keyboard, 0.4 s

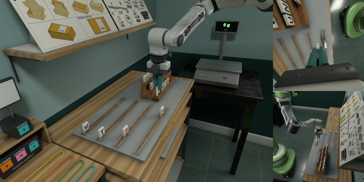R 86 369 755, 0 100 0, 89 0 -46, 9. Base. Camera 520, -2 46 89, 100 4 0

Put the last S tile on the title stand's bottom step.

> d35 r6 w90 x9
